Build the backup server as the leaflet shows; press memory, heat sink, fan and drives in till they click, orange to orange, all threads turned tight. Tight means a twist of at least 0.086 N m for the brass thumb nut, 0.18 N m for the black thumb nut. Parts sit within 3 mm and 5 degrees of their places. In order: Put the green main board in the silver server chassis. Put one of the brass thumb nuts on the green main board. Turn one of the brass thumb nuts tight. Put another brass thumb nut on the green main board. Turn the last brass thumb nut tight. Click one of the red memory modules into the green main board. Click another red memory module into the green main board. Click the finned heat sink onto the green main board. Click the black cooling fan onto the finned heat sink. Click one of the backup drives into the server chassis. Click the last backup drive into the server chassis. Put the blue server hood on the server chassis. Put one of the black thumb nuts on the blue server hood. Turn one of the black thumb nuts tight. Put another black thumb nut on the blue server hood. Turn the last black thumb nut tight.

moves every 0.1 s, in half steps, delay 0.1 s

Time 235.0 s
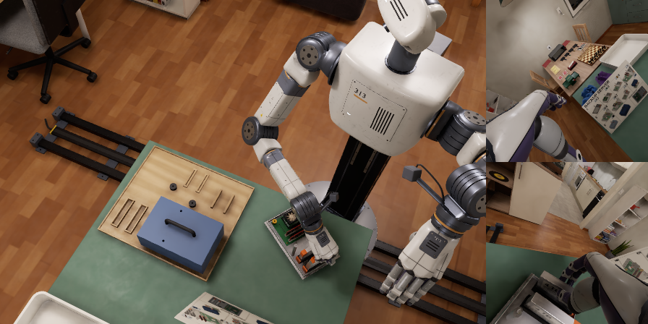C559 R576853375505600499558496418009t518534624i525558625m506557624r490543556l478542550e524816468 L586724323500600500562500578096t515512623i521394624m504394625r487393622l472396602e669722335

R484540498
R484540498
hold
hold
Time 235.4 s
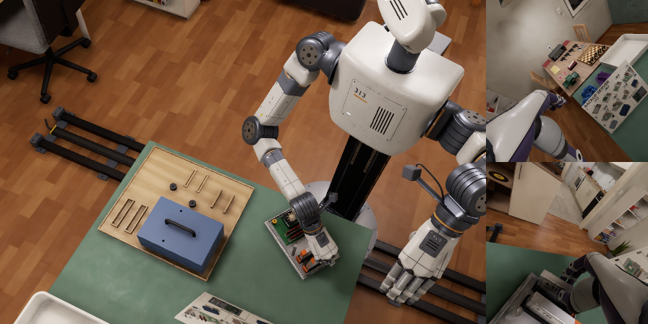C559 R575854375506600499558496419008t519535624i524558625m506557624r490543556l478542550e524816468 L586724323500600500562500578096t515512623i521394624m504394625r487393622l472396602e669722335

hold
R486524500
R487512499
R488502496
R488492496
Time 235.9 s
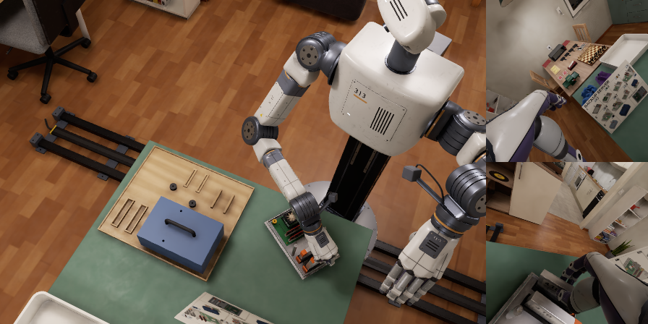C559 R575854375505600500558497419008t519535624i524559625m506557624r490543556l478542550e524816467 L586724322500600500562500578096t515512623i521394624m504394625r487393622l472396602e669723335

R488492496
R492498498
hold
hold
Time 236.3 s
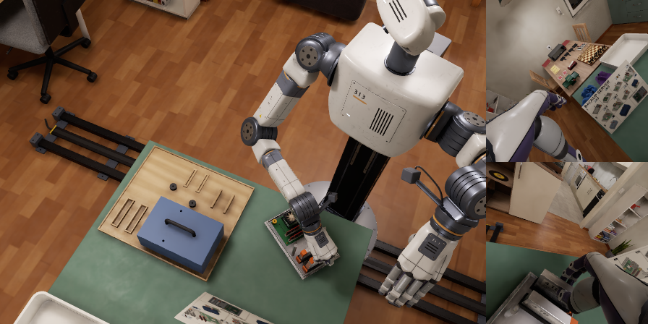C559 R574853375505600500558497418009t519535624i524559625m506558624r490543556l478542550e523816467 L585724322500600500562500578096t515512623i521394624m504394625r487393622l472396602e669722335

hold
R494500499
R494498499
hold
hold
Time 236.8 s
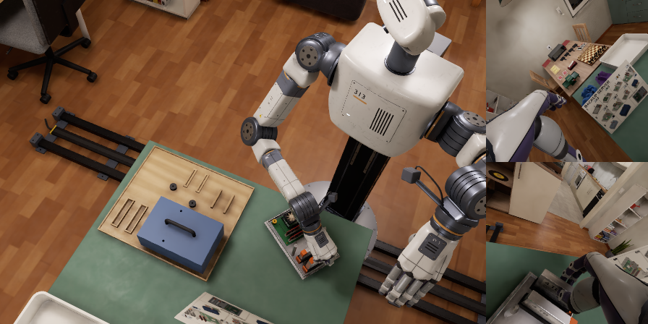C559 R574852375505600500558497418009t519535624i524559625m506558624r490543556l478542550e523816467 L585724322500600500562500578096t515512623i521394624m504394625r487393622l472396602e669722335

hold
R497490499
R497480499
R498476501
R501480502
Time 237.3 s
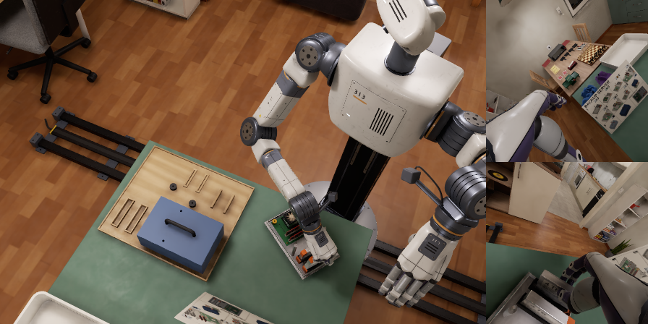C559 R574850375505600500557498418009t519534624i524559625m506557624r490543556l478542550e522815466 L585724322500600500562500578096t515512623i521394624m504394625r487393622l472396602e669722335

R500486500
hold
R500498500
hold
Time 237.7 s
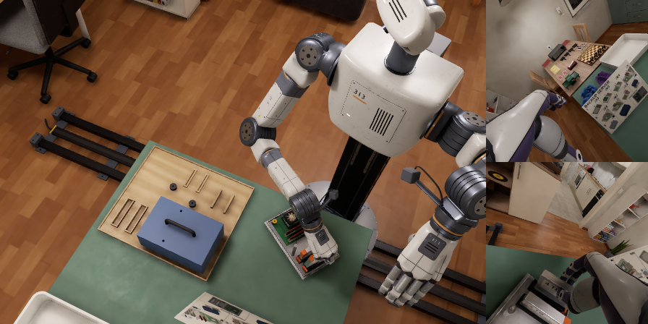C559 R574848375505600501557498418009t519534624i524559625m506557624r490543556l478542550e522815466 L585724322500600500562500578096t515512623i521394624m504394625r487393622l472396602e669722335

hold
R499500498503500493500
R496502498504498488500
R495502496505498485500
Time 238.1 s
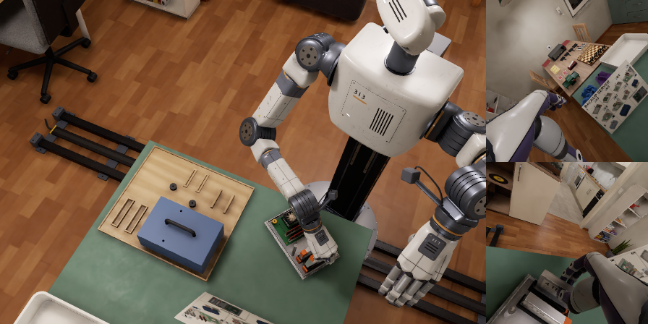C559 R574848375509600502558497418009t519534624i524559625m506557624r490543556l478542550e522815466 L585724322500600500562500578096t515512623i521394624m504394625r487393622l472396602e669722335

R493504497505500485500
R496504498506500484500
R496506498506498487500
R496502498503498491500
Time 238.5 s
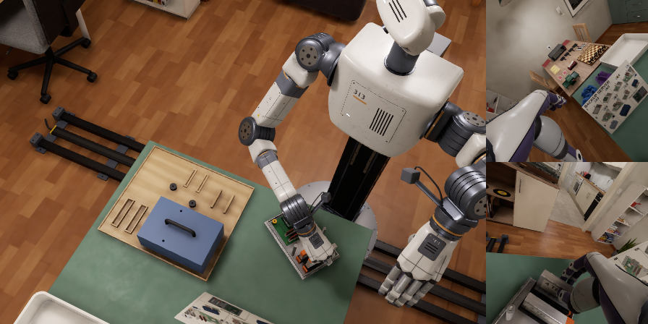C559 R573849374519598506558494419009t519534624i524559625m506557624r490543556l478542550e521815466 L585724322500600500562500578096t515512623i521394624m504394625r487393622l472396602e669722335

hold
R500500500
hold
Rt502531486m499485492
hold
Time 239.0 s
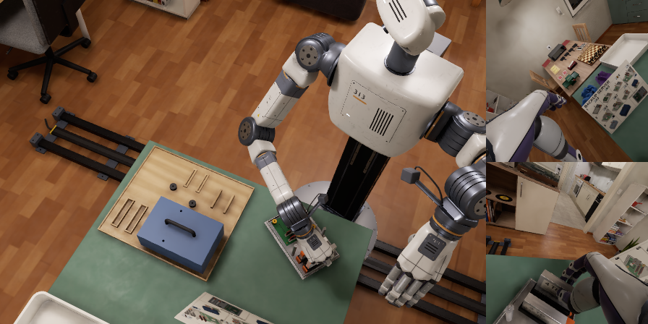C559 R573849374521598507558493419009t518534624i524559625m506557624r490543556l478542550e521815466 L585724322500600500562500578096t515512623i521394624m504394625r487393622l472396602e669722335

R501500502
R501504502
R498508501
R498510501
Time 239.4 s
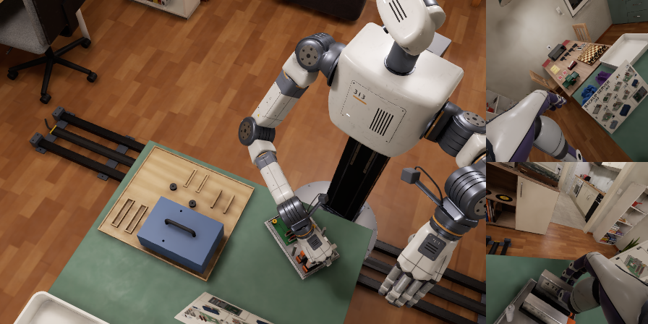C559 R573850374521598507558494419009t519534624i524559625m505557624r490543556l478542550e521815466 L585724322500600500562500578096t515512623i521394624m504394625r487393622l472396602e669722335

R500508500
R500508500
R500506500
hold
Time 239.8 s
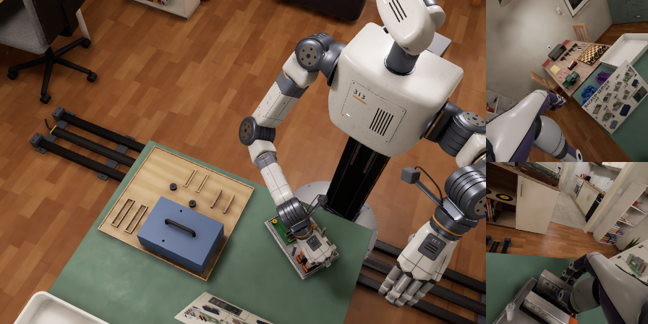C559 R573852374521598507558493419009t519534624i524559625m505557624r490543556l478542550e522815466 L585724322500600500562500578096t515512623i521394624m504394625r487393622l472396602e669722335

hold
R497504499502502499500
hold
hold
